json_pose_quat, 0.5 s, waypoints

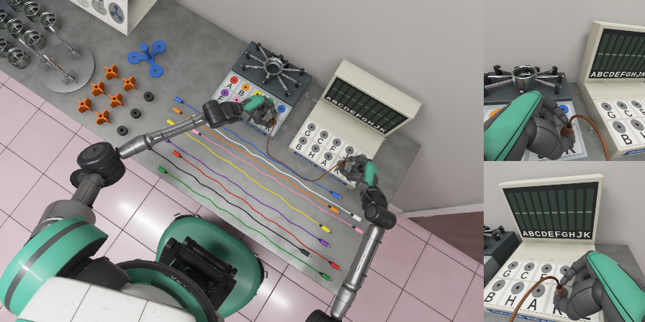R 624 -219 897, 9 64 -76, 99 -15 -1, 9, tips 16 30 124, 15 64 126, 6 43 73, -10 40 64, -22 40 57. L 628 56 896, 9 -67 -74, -99 -13 -1, 9, tips 15 -30 124, 16 -64 125, 7 -43 69, -10 -41 60, -22 -41 54. Base. Camera 275 -58 1877, 18 12 -98, 54 -84 0
{"right": {"position": [0.624, -0.219, 0.897], "rotation": [0.228, -0.711, -0.612, -0.260], "gripper": 0.009, "thumb": [0.016, 0.030, 0.124], "index": [0.015, 0.064, 0.126], "middle": [0.006, 0.043, 0.073], "ring": [-0.010, 0.040, 0.064], "little": [-0.022, 0.040, 0.057]}, "left": {"position": [0.628, 0.056, 0.896], "rotation": [0.235, 0.700, -0.617, 0.273], "gripper": 0.009, "thumb": [0.015, -0.030, 0.124], "index": [0.016, -0.064, 0.125], "middle": [0.007, -0.043, 0.069], "ring": [-0.010, -0.041, 0.060], "little": [-0.022, -0.041, 0.054]}, "base": [0.000, 0.000, 0.000]}

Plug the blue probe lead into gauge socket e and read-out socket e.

{"right": {"position": [0.624, -0.223, 0.907], "index": [0.016, 0.064, 0.125], "middle": [0.006, 0.044, 0.074], "ring": [-0.010, 0.041, 0.066], "little": [-0.022, 0.040, 0.059]}, "left": {"position": [0.627, 0.063, 0.912], "rotation": [0.233, 0.701, -0.618, 0.271], "thumb": [0.016, -0.030, 0.124], "index": [0.015, -0.064, 0.125], "middle": [0.007, -0.044, 0.072], "ring": [-0.010, -0.040, 0.066], "little": [-0.021, -0.039, 0.059]}}
